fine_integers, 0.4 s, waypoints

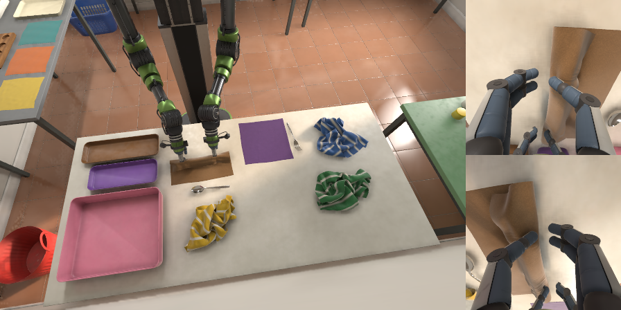R 509 -86 34, 0 0 -100, -100 1 0, 17, tips 0 -18 146, 12 16 146, -12 16 146. L 502 77 35, 0 -1 -100, 100 0 0, 16, tips 0 17 145, 12 -16 147, -12 -16 147. Base. Camera 1044 117 1057, -44 5 -90, 13 99 -1
50947,-8552,3404,-22115,22252,27,1665,0,-1757,14556,1152,1627,14630,-1152,1608,14630,50176,7663,3506,22186,22199,-113,1628,0,1721,14486,1152,-1609,14655,-1151,-1624,14657,0,0,0

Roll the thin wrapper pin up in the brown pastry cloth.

52190,-8590,2921,-22110,22247,19,1757,0,-1849,14597,1152,1639,14625,-1152,1596,14584,51394,7674,3102,22176,22204,-107,1694,0,1813,14581,1152,-1592,14696,-1151,-1611,14661,0,-4,-2
